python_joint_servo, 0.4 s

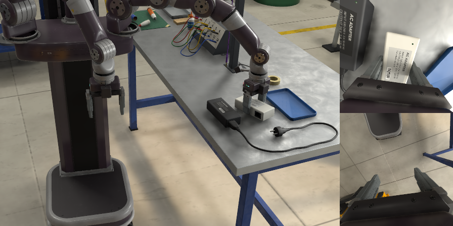R joints -38 34 31 78 0 37 38, 406 81 118, 0 0 -100, 0 100 0, 94. L joints 60 70 12 52 0 46 -35, 331 649 27, 0 0 -100, -42 91 0, 69. Torso joints 749. Camera 1734 -12 955, -82 19 -54, 22 98 2
right.servo_j([-0.660, 0.590, 0.548, 1.366, 0.001, 0.637, 0.658])
right.gripper.move(0.094)
left.servo_j([1.040, 1.217, 0.214, 0.902, 0.001, 0.804, -0.607])
left.gripper.move(0.069)
torso.move(0.749)

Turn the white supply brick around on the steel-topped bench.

right.servo_j([-0.660, 0.592, 0.548, 1.365, 0.001, 0.638, 0.659])
left.servo_j([1.037, 1.253, 0.203, 0.872, -0.001, 0.811, -0.612])
left.gripper.move(0.088)
